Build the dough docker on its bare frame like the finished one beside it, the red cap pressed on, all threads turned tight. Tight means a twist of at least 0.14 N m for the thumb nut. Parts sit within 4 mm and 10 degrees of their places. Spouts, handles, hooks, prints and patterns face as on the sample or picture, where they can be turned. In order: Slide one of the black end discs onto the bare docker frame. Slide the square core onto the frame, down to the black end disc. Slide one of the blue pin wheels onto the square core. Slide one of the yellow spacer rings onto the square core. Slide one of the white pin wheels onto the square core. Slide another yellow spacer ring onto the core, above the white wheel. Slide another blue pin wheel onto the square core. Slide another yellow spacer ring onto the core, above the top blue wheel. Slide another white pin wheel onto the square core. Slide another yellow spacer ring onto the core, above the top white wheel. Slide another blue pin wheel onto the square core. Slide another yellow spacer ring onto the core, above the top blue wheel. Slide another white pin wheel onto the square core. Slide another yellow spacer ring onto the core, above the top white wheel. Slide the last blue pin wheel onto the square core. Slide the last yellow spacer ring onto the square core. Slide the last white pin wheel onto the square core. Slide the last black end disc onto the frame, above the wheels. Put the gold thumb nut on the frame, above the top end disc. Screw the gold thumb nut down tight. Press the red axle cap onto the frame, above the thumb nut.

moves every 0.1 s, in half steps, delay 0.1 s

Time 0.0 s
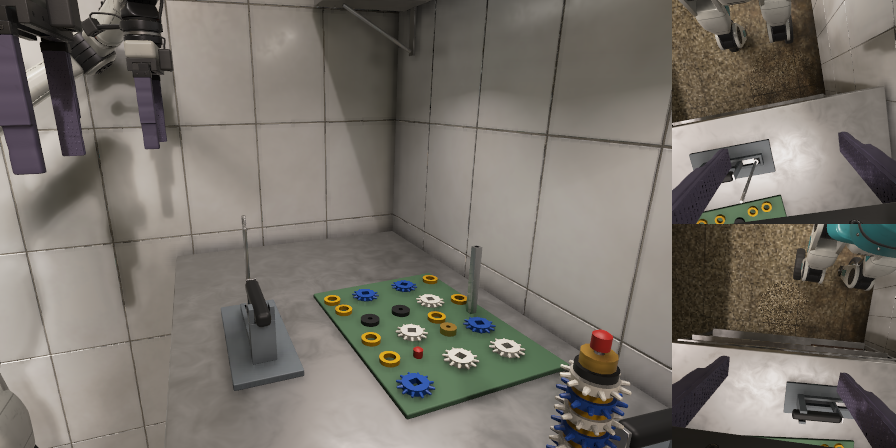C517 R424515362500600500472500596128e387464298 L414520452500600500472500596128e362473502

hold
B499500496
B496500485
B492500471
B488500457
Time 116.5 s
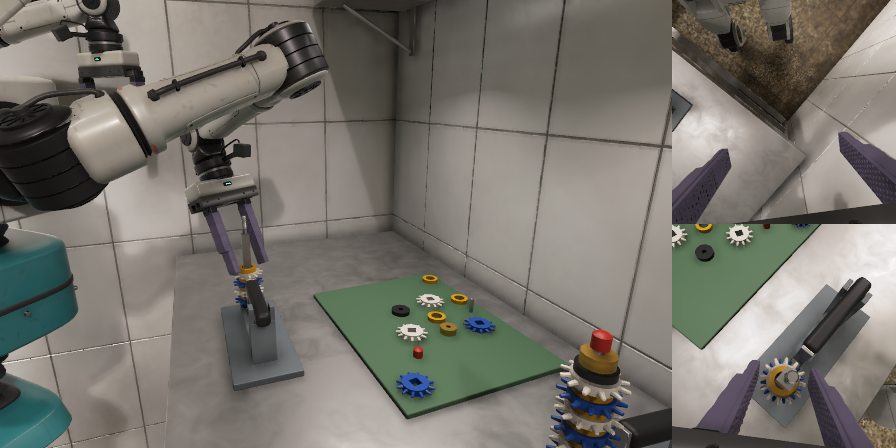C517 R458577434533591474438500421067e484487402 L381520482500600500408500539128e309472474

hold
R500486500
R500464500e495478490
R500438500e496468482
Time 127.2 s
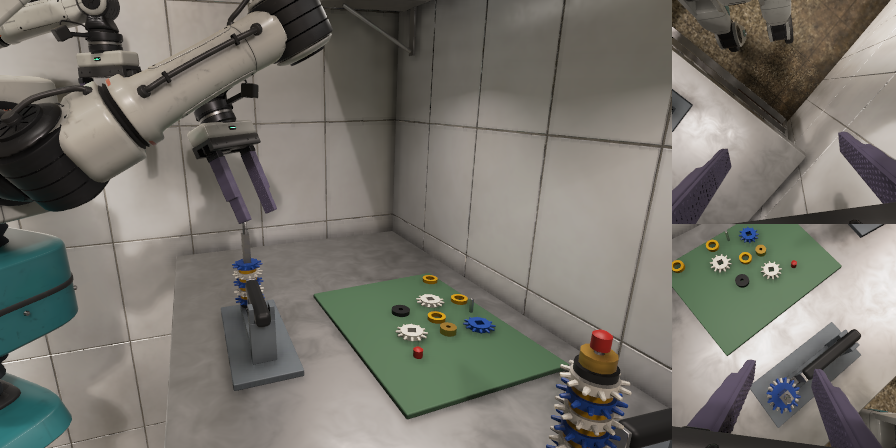C517 R466550434537591481454500411067e486477390 L381520482500600500408500539128e309472474

R599520492499512497500
R599530492499512497500
R596536493501512498500
R595540493501512498500
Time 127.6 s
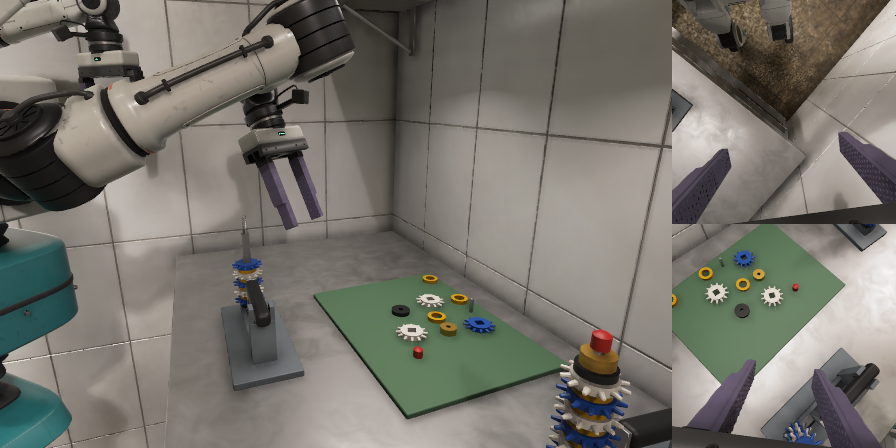C517 R488555432535591477446499416067e493482381 L381520482500600500408500539128e309472474

R592542494501514498500e514526480
R590546493501514498500e511524489
R589548495501512498500e510524491
R589550495501512498500e512536496
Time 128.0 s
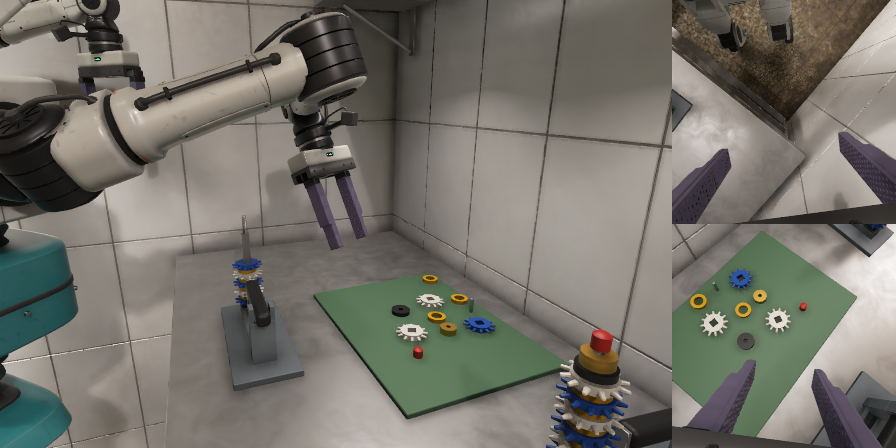C517 R508564431532591473437499422067e496489376 L381520482500600500408500539128e309472474

R589550495501512498500e512544502
R588552494501512498500
R585554495503510499500e508542514
R583556495503510499500
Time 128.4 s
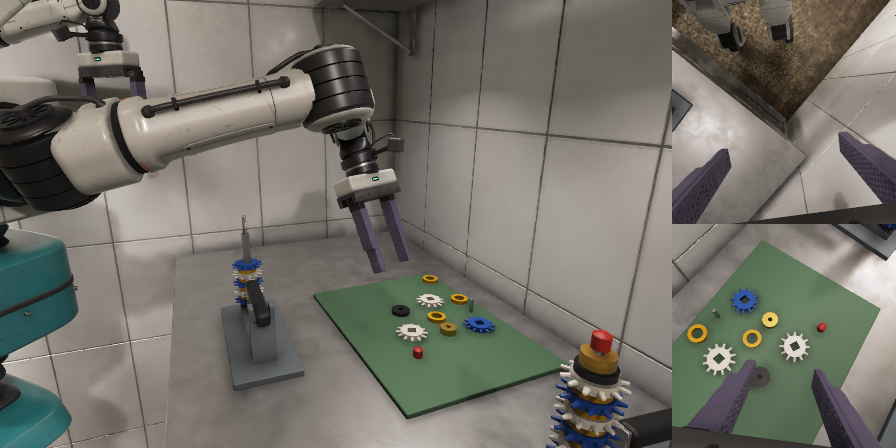C517 R528576429530591470430499428067e499497377 L381520482500600500408500539128e309472474

R581560496501508498500
R575560498501506498500
R558552500
R535540503
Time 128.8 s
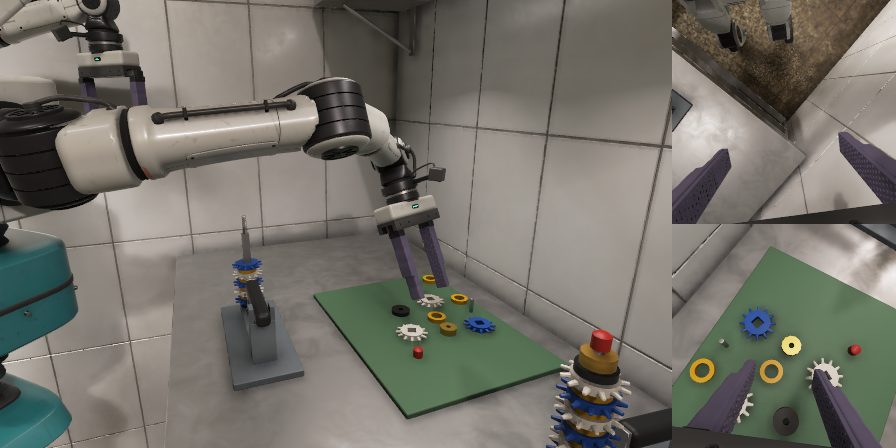C517 R545588428528591468426499433067e499506382 L381520482500600500408500539128e309472474

R516522504503500499500
R503508503
hold
hold
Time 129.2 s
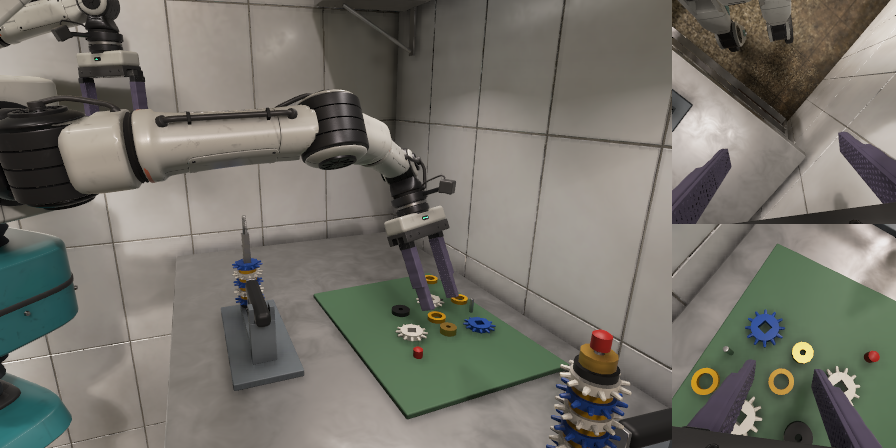C517 R548593428528591469426500433067e498509385 L381520482500600500408500539128e309472474

hold
hold
R500518500500500500477
R500534500
R499538502
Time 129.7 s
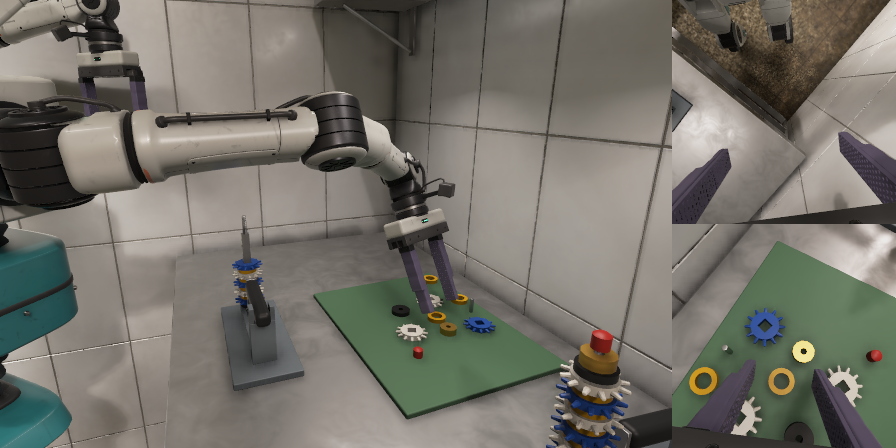C517 R548595428528591469426500433067e498510385 L381520482500600500408500539128e309472474

R501528503
R500516500
hold
hold
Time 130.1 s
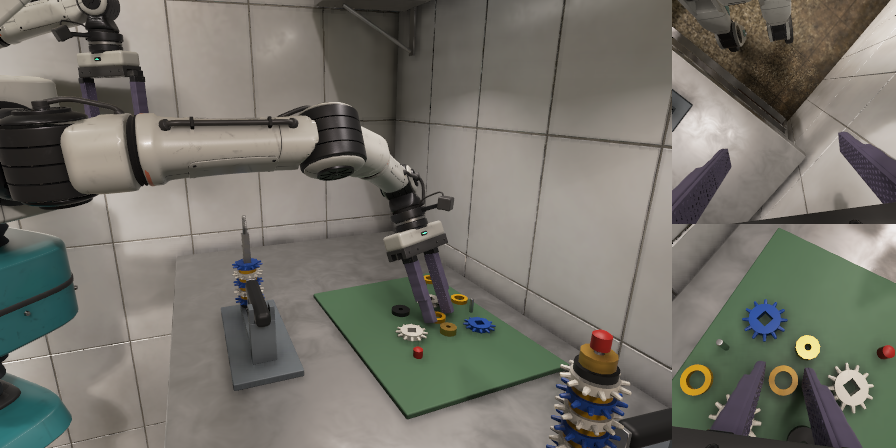C517 R548600428528591469426500433044e498513387 L381520482500600500408500539128e309472474

hold
hold
hold
R500500500500500500485
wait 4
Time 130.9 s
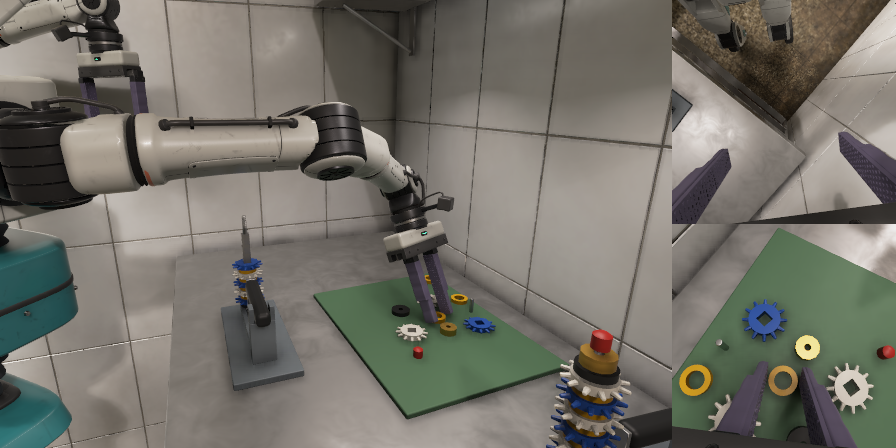C517 R548600428528591469426500433031e498513386 L381520482500600500408500539128e309472474

hold
R500488500
R498466499
R485444501e504466484
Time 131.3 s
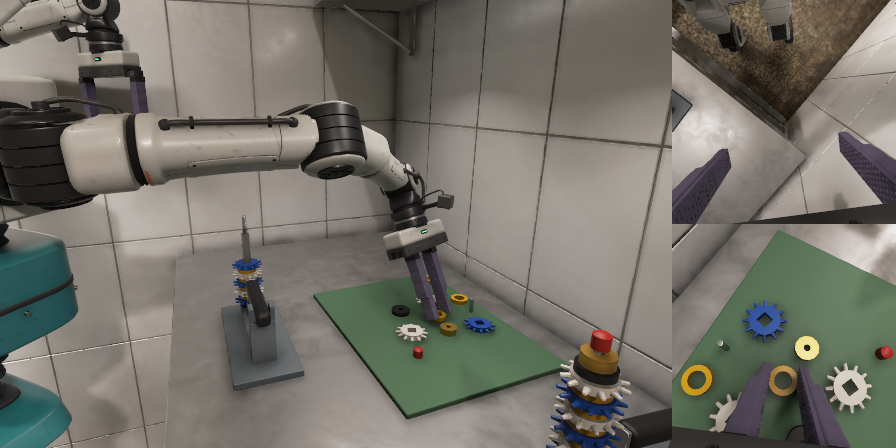C517 R548599428528591469426500433031e498512386 L381520482500600500408500539128e309472474

R465426502
R447420504
R434426505
R426434504
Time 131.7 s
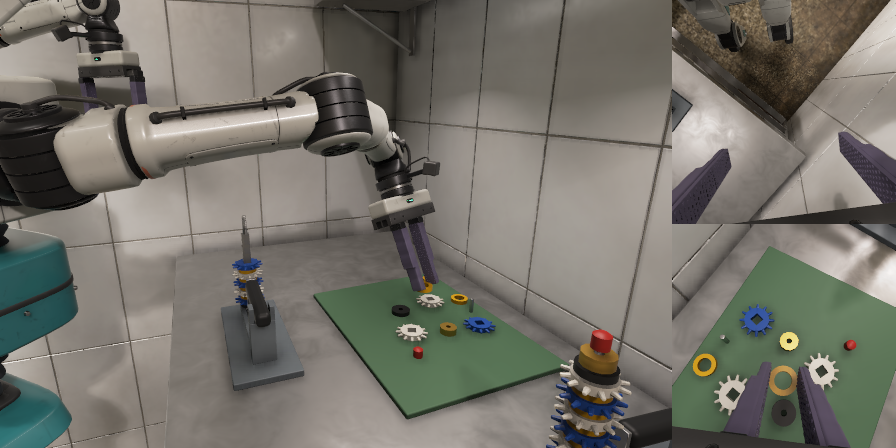C517 R540582429529591469426501433031e499504381 L381520482500600500408500539128e309472474

R419438506e497468490
R415442505
R412448506
R412452506
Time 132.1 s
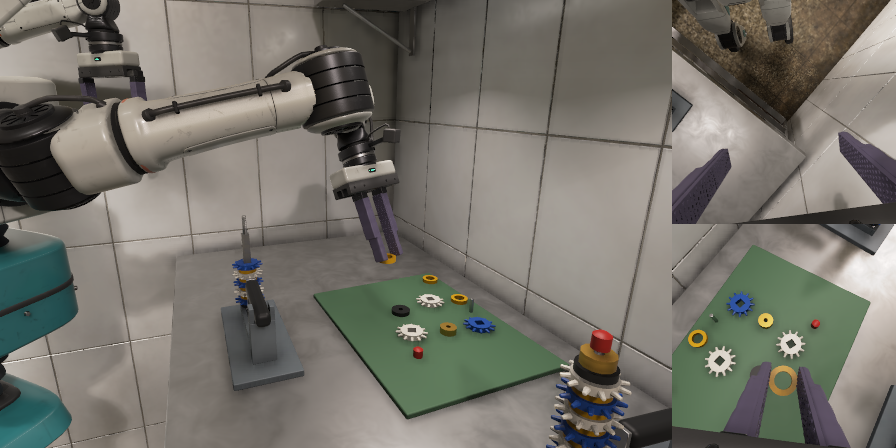C517 R522569430529591470426501433031e499498376 L381520482500600500408500539128e309472474

R410454507
R407456508e489472519
R405458507e485468522
R406460506e483470528
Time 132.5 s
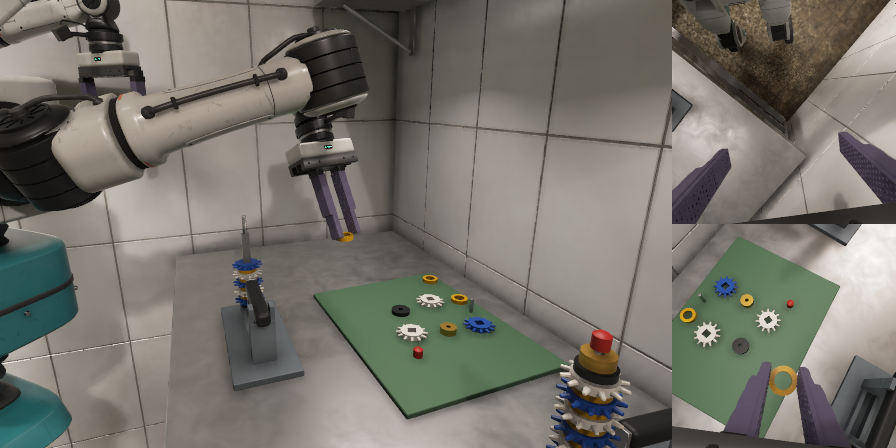C517 R504560431529591469426501433031e497493378 L381520482500600500408500539128e309472474

R405464507e478462530
R404466507e472456534
R401468508e465450536
R403472509e460450538
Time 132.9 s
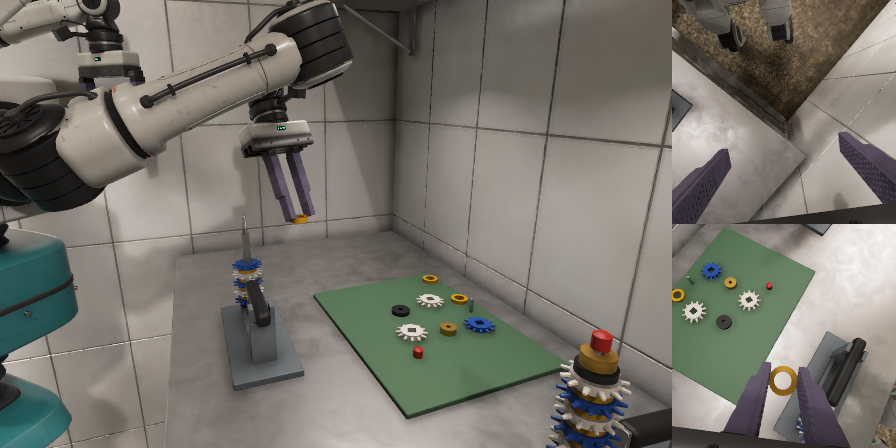C517 R483551432529591469426501433031e492484384 L381520482500600500408500539128e309472474

R404476507e462460539
R415486505e467474537
R437498504
R463506503
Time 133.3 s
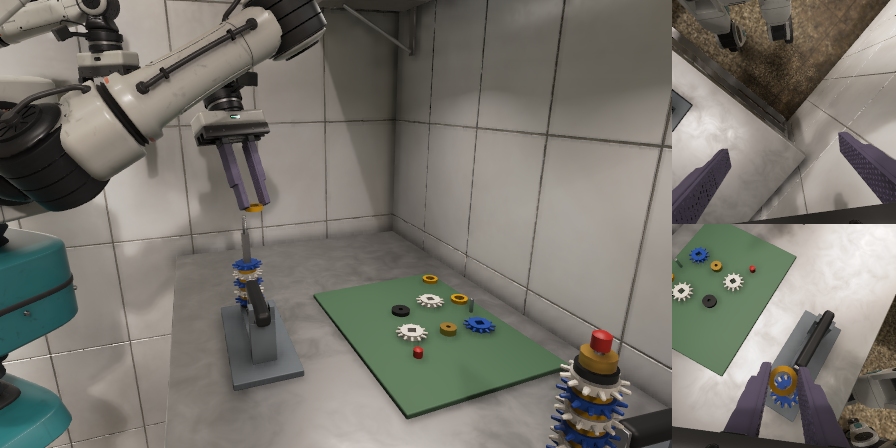C517 R463546434529591469426501433031e484475392 L381520482500600500408500539128e309472474

hold
R497502501
hold
hold
R500520500
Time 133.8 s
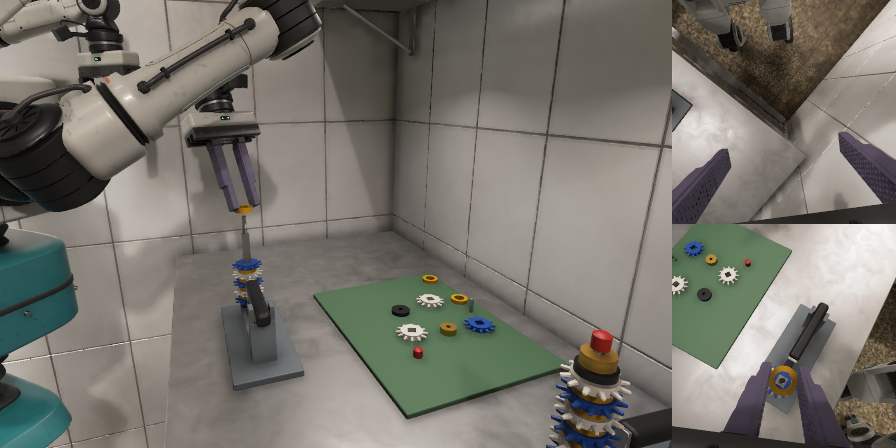C517 R458547434528591469426500433031e482475395 L381520482500600500408500539128e309472474

R500542500
R500548500
R500542500
R500530500
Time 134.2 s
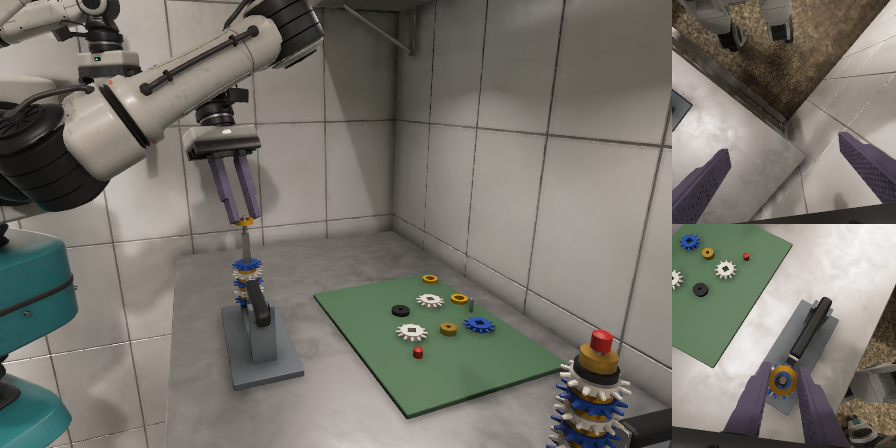C517 R458554434528591469426500433031e483478397 L381520482500600500408500539128e309472474

R500520500
R500510500
hold
hold
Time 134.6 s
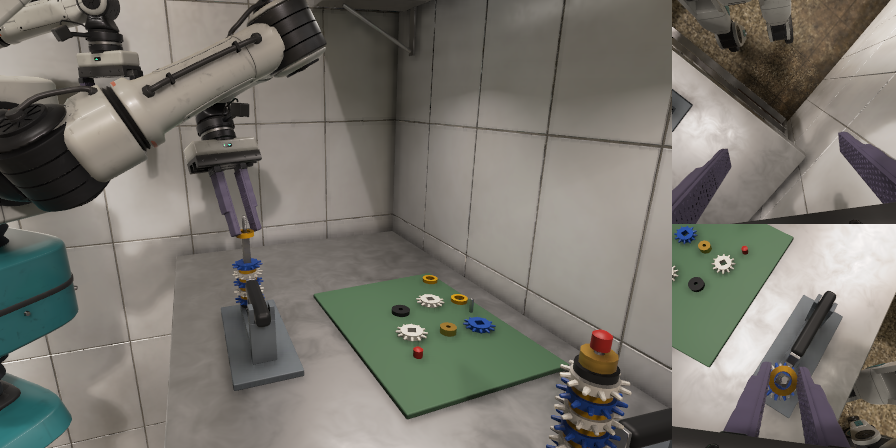C517 R458559434528591469426500433031e484480398 L381520482500600500408500539128e309472474

R500516500e499502504
R500534500e498508510
R500546500e500516513
R500550500
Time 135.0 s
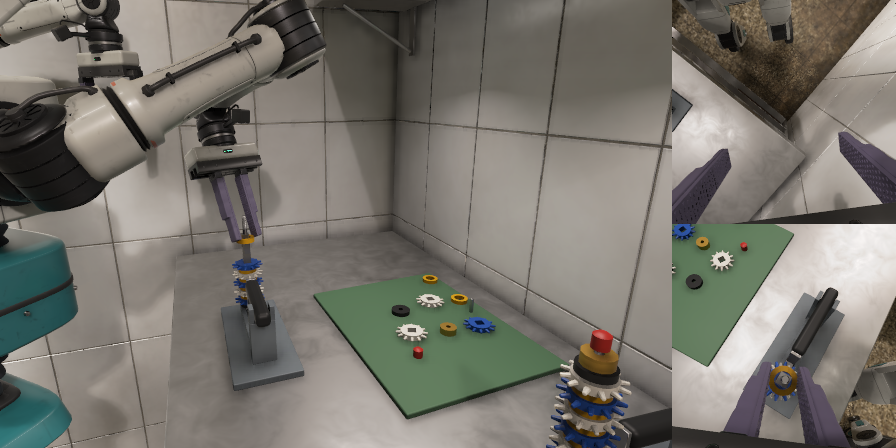C517 R458563434528591469426500433031e484481399 L381520482500600500408500539128e309472474

R500540500
R500526500500500500500
R500514500
hold
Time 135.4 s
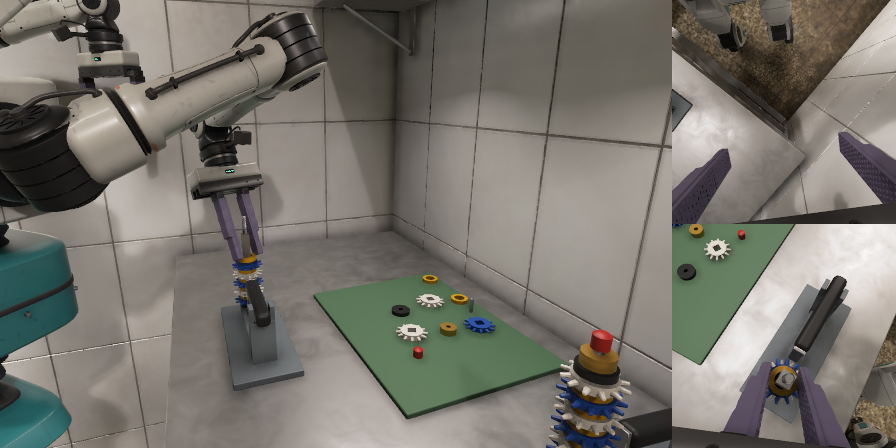C517 R458571434528591468426500433031e484485401 L381520482500600500408500539128e309472474

hold
R500500500500500500536
hold
hold
hold
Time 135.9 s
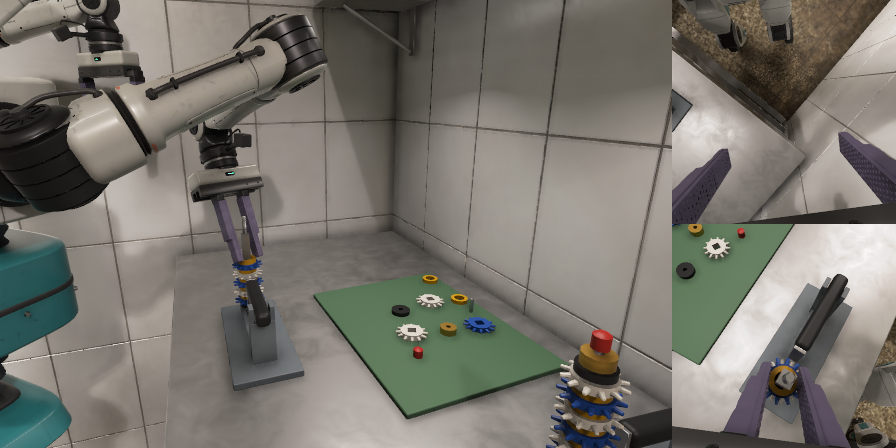C517 R458572434528591468426500433032e484485401 L381520482500600500408500539128e309472474

hold
hold
R500496500
R500476500
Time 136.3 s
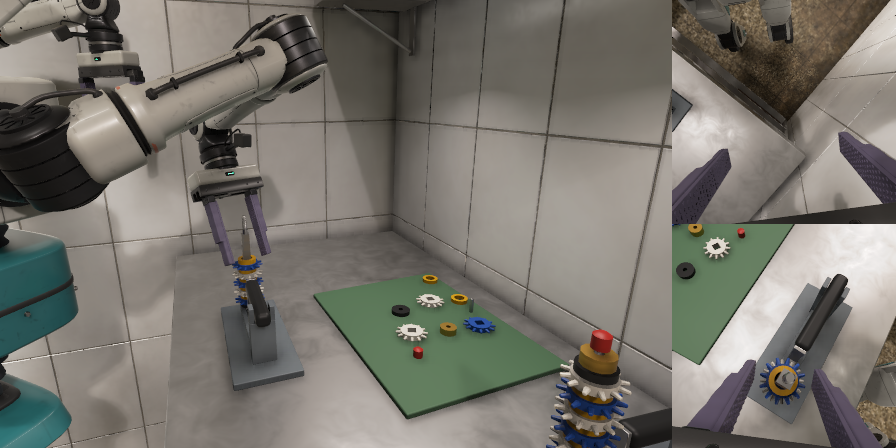C517 R458572434528591468426500433067e484485401 L381520482500600500408500539128e309472474

R500452500
R502428501
R507414498e495462474
R531424490500498500500e506468460
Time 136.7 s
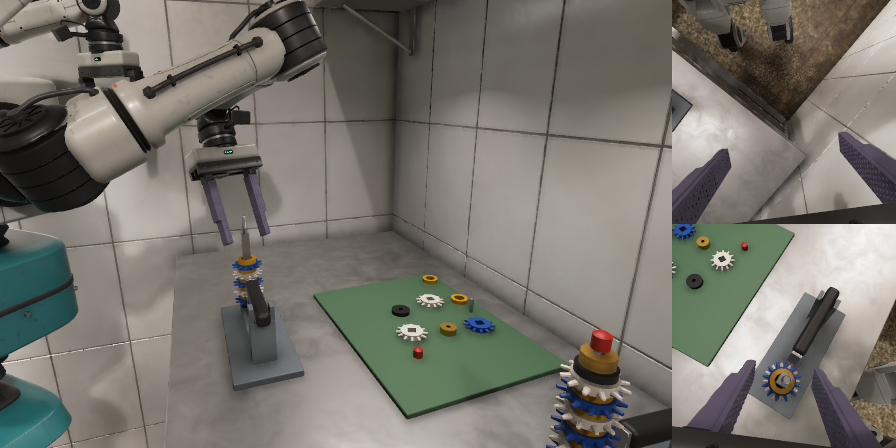C517 R458562434528591469426500433067e484481398 L381520482500600500408500539128e309472474

R561446484500496500500e521488448
R582482479498494499500e532510444
R592512477498494499500e535526445
R595530475498494499500e535532445
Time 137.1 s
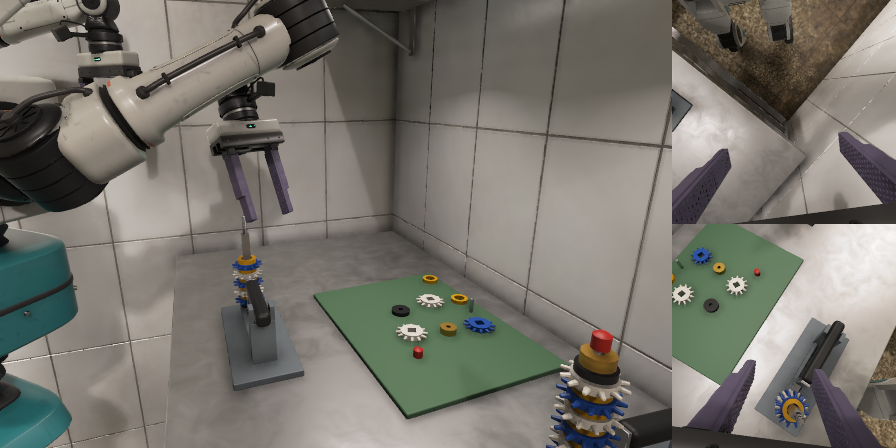C517 R472551430529591470428500431067e488478388 L381520482500600500408500539128e309472474

R590538476500494500500e530532447
R587544477501494498500
R587548479501494498500
R585552478501492498500
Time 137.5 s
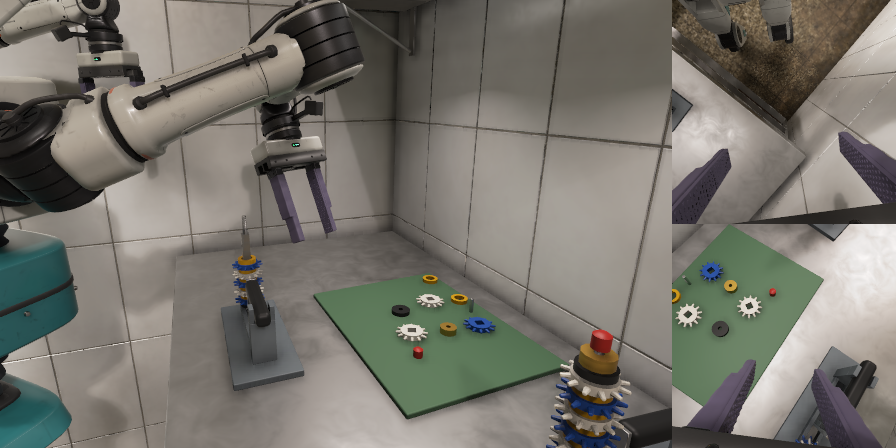C517 R493560425530591471431499428067e495486376 L381520482500600500408500539128e309472474

R585552478501492498500
R582554479501494498500
R580556481501494498500
R580558481501492498500e511544470
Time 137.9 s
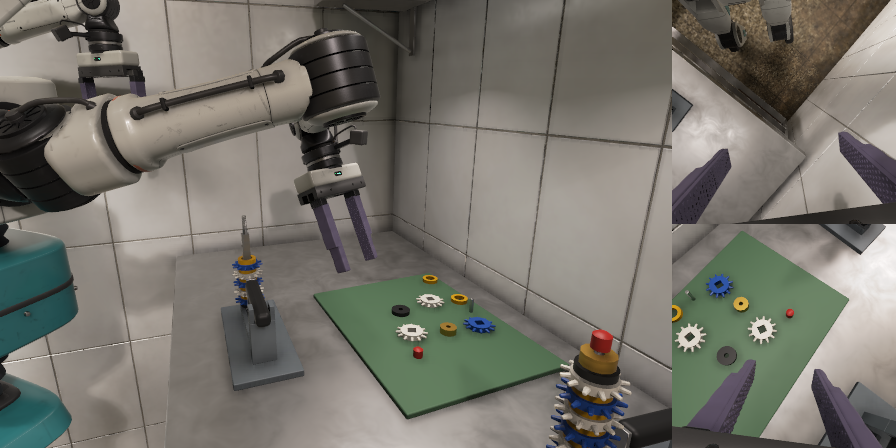C517 R511572421531591472435500424067e499495367 L381520482500600500408500539128e309472474

R578560480500494500500e510548474
R575562481500496500500e507544481
R568562485501496498500e505538487
R551552489501496498500e502522494
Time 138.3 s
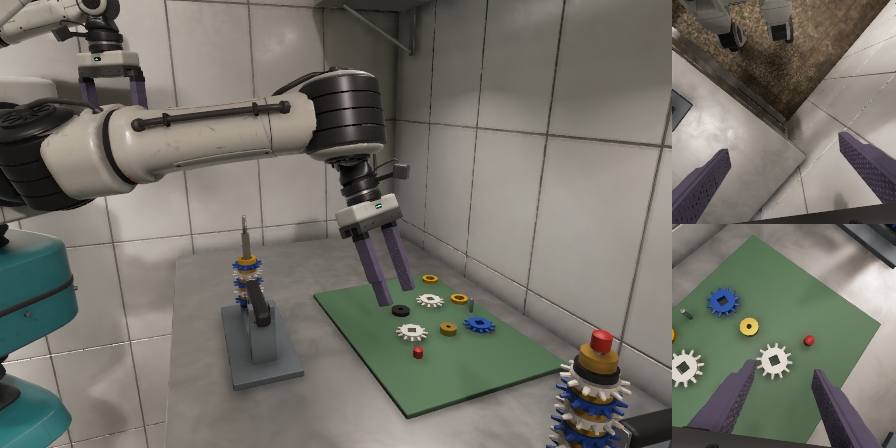C517 R528585416532591473438499422067e501504362 L381520482500600500408500539128e309472474

R533540493
R514522497
hold
hold
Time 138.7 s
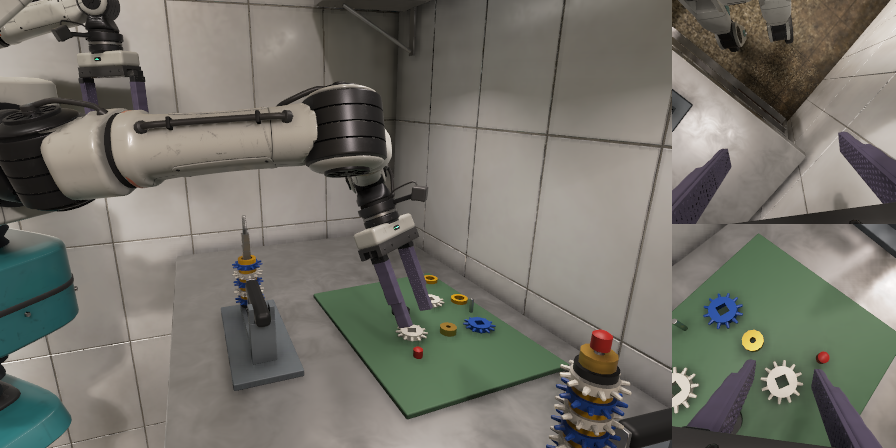C517 R535593415533591474439499421067e502508362 L381520482500600500408500539128e309472474

hold
R499518502
R500534500
R500536500
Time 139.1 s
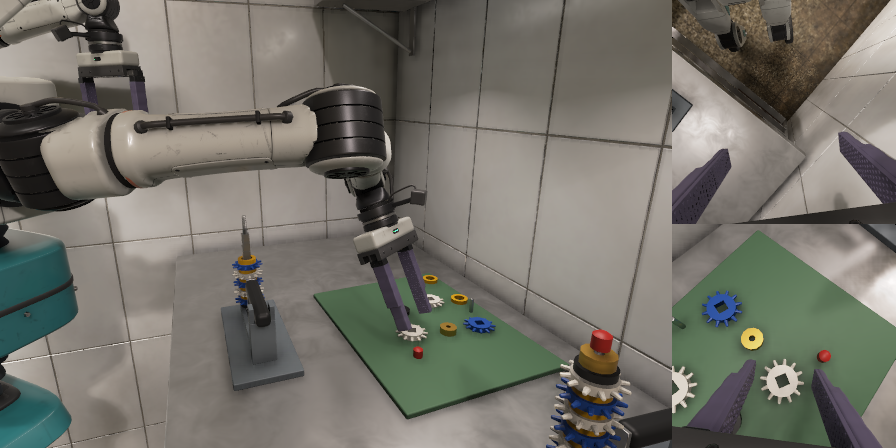C517 R534595415533591474439500421067e502508362 L381520482500600500408500539128e309472474

R500528500
R500516500
hold
hold
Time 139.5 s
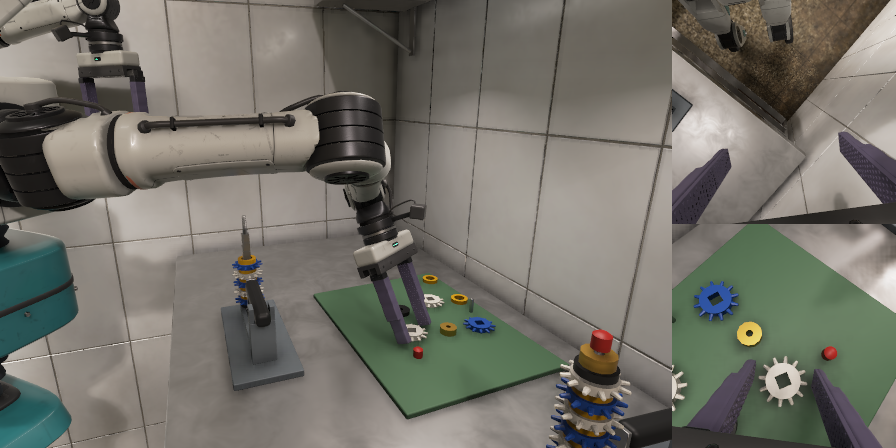C517 R534600415533591474439500421067e502510364 L381520482500600500408500539128e309472474

hold
R500500500500500500485
hold
hold
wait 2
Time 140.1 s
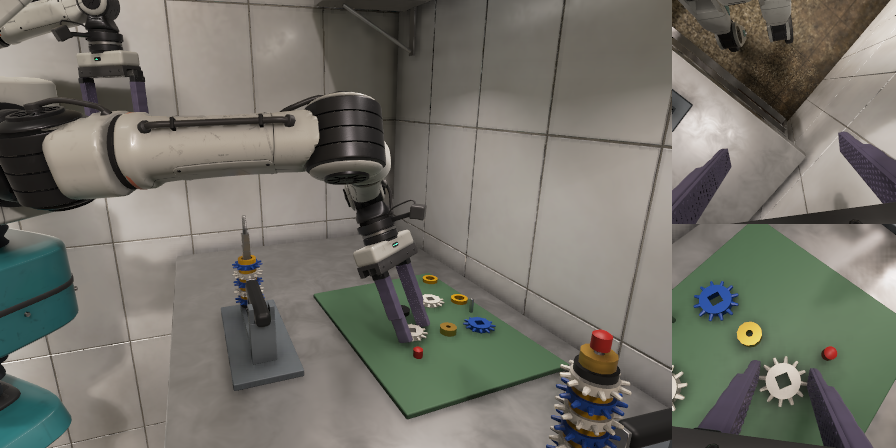C517 R534600415533591474439500421056e502510364 L381520482500600500408500539128e309472474

hold
R499486502
R497464501500498500500
R487440506500494500500
R469422514500490500500
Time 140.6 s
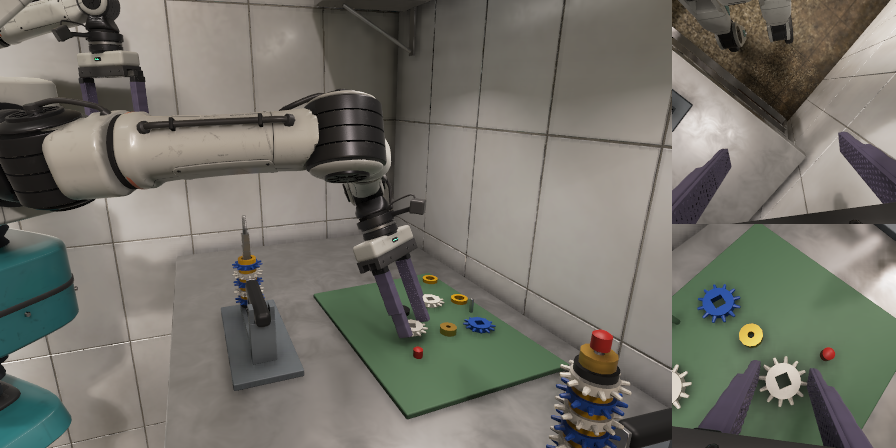C517 R534597415534591474439500420056e502509362 L381520482500600500408500539128e309472474

R452418520500490500500
R441422527500488500500
R434428529498486499500
R427434530497486501500
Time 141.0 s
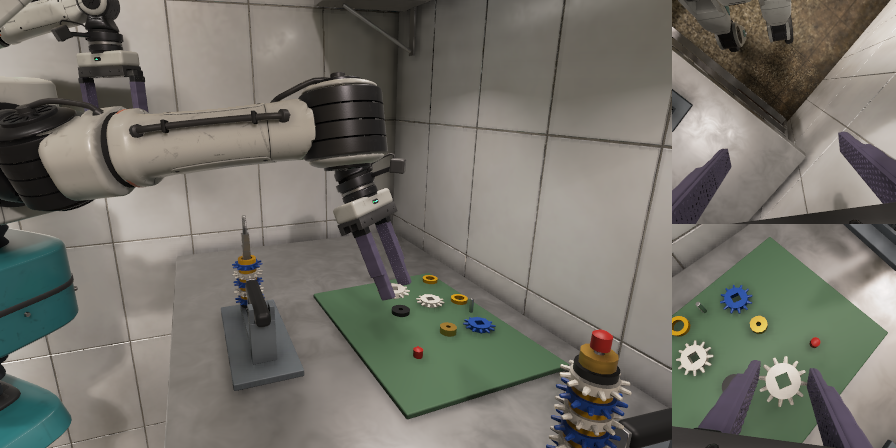C517 R526582418536591478445501416056e502505360 L381520482500600500408500539128e309472474

R422440531499484502500
R420444532499484502500e494470534
R418448531499484502500e491466541
R415450532500484500500e488464543
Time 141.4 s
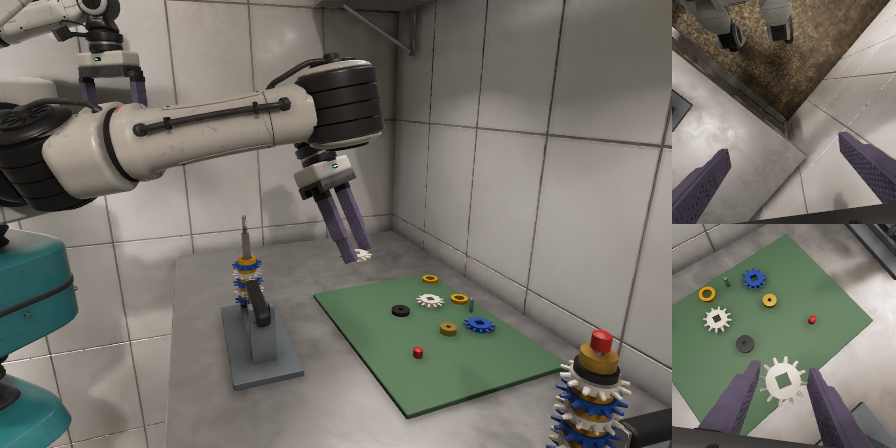C517 R507565426538591482457500410056e501500365 L381520482500600500408500539128e309472474

R414454530500484500500
R412456529499484502500e479456550
R409458528499484502500e472444552
R407460527499486502500e462432550
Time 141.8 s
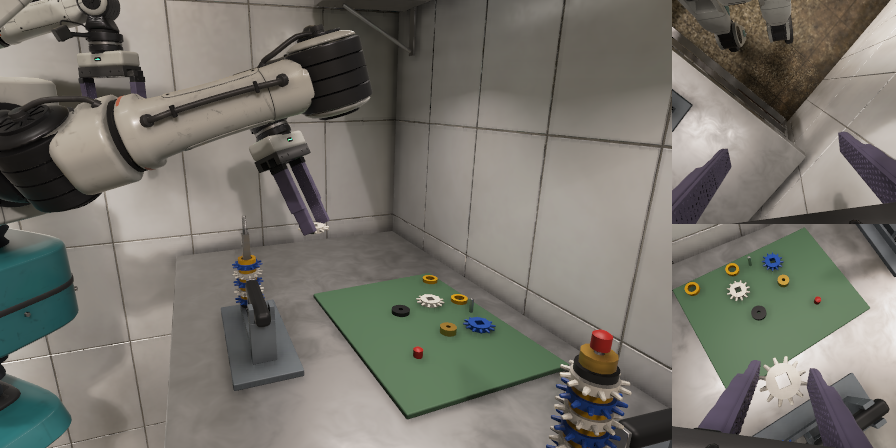C517 R488555433541590487469500405056e497491376 L381520482500600500408500539128e309472474

R406466523499488502500e460440549
R405472516499490502500e455444547
R418484503499492502500e460450534
R441498487e475470516
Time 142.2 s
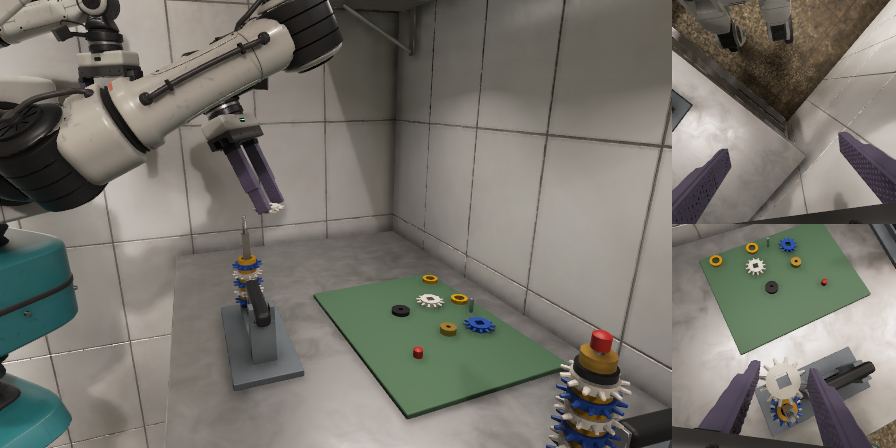C517 R467547437542590491479500402056e488477387 L381520482500600500408500539128e309472474

R468506484502498501500
R488506491
hold
hold
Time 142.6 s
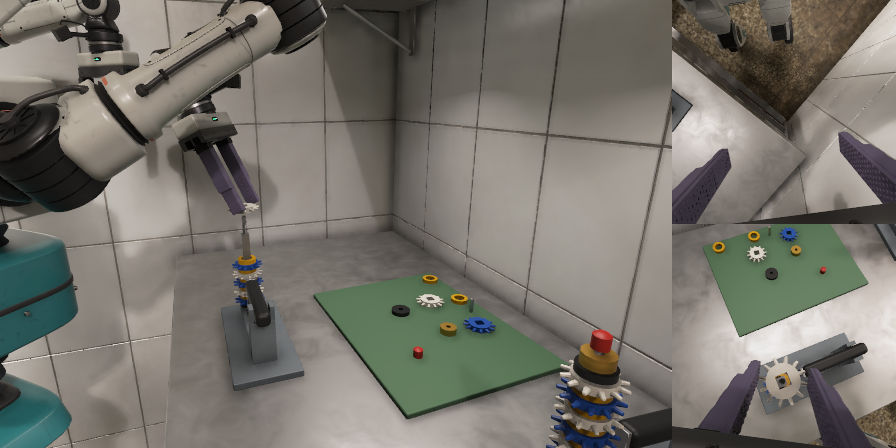C517 R459547435542591493481501402056e484473389 L381520482500600500408500539128e309472474

hold
R500520500
R500542500
R502548501
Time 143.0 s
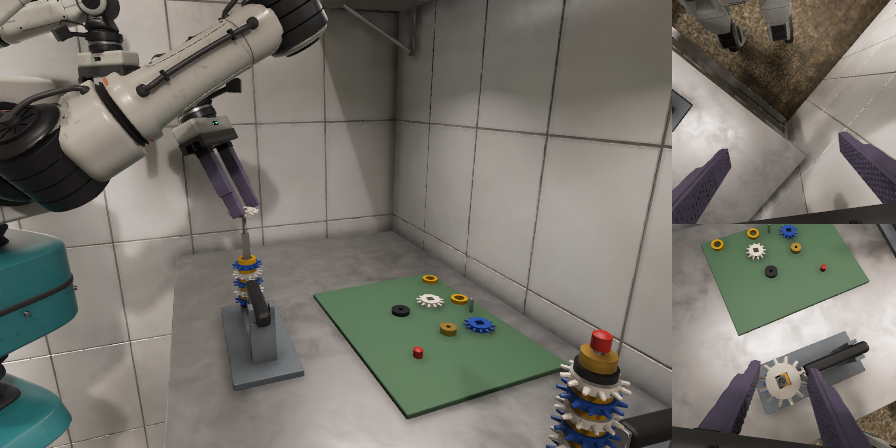C517 R458550435542591492481500402056e485474390 L381520482500600500408500539128e309472474

R501542503
R498530499
R498520499
R500510500
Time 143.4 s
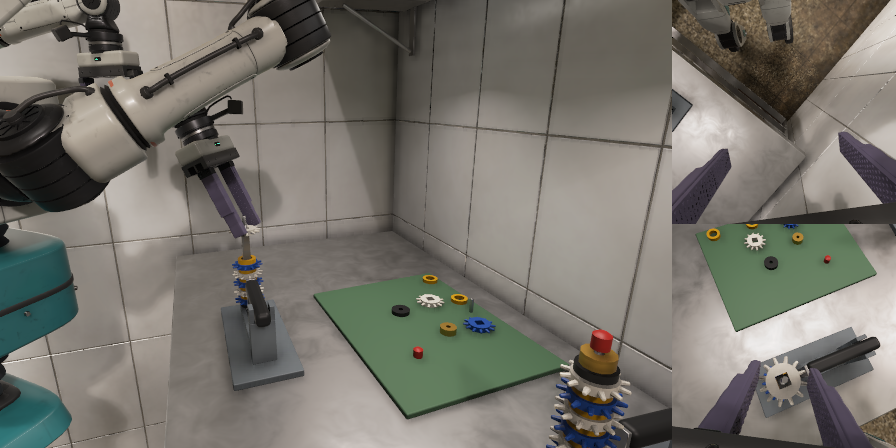C517 R458558435542591492481500402056e485478393 L381520482500600500408500539128e309472474

hold
hold
R500514500
R500530500
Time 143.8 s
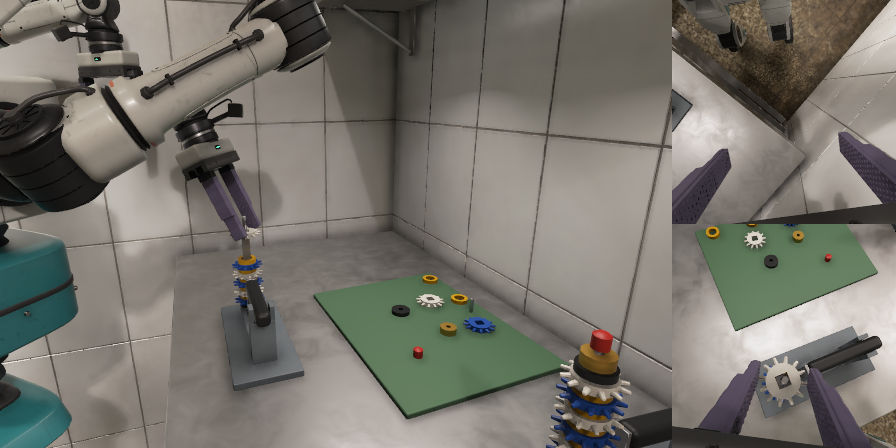C517 R459559435542591492481501402056e486479393 L381520482500600500408500539128e309472474

R500540500e500510513
R500540500
R500532500
R500524500
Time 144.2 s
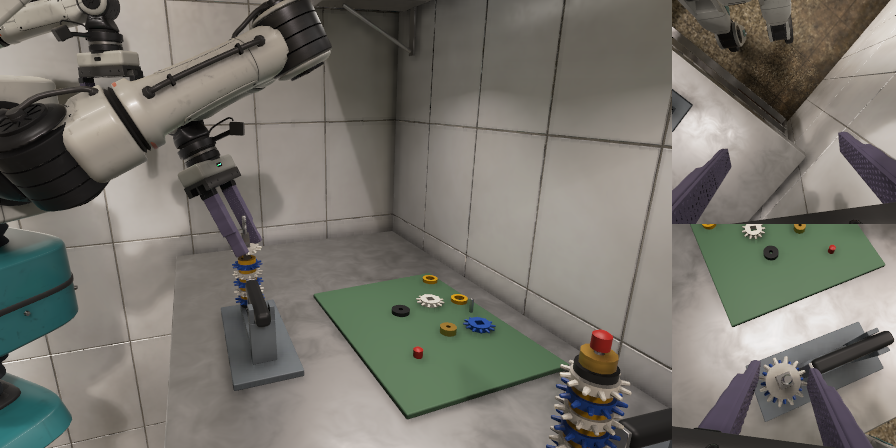C517 R459568435542591492481500402056e486481396 L381520482500600500408500539128e309472474

R500512500
hold
hold
hold
R500500500500500500511
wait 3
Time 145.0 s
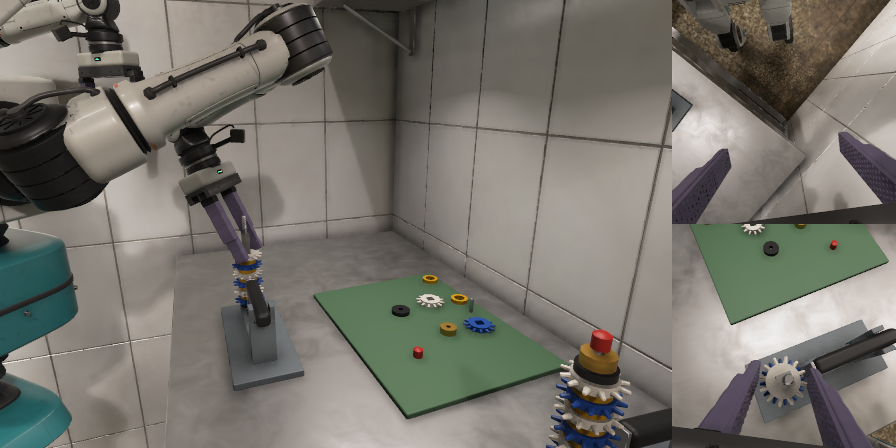C517 R459570435542591492481500402056e486483397 L381520482500600500408500539128e309472474

hold
hold
R500488500
R500466500
